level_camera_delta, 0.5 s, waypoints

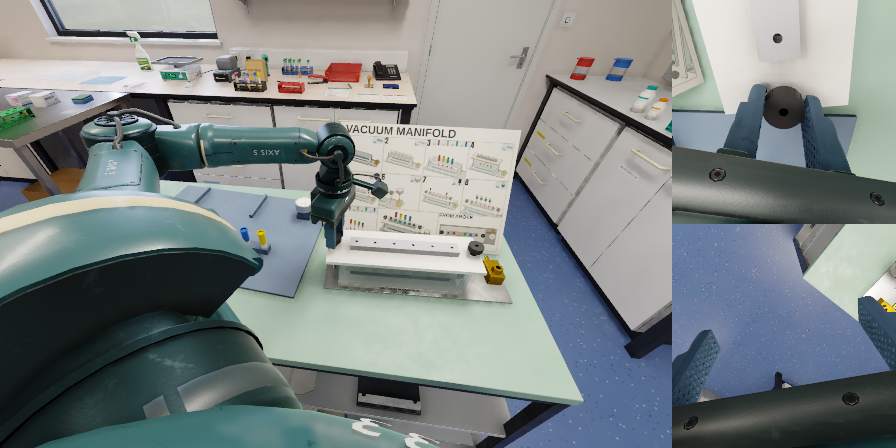R 356 70 71, 0 100 0, -68 0 74, 110. L -3 406 439, 0 100 0, -40 0 -91, 29. Base. Head 47 40. Camera 513, 0 64 77, 100 0 0

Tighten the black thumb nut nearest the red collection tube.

R500500500 L500500499500610500471 B500500500 E499500
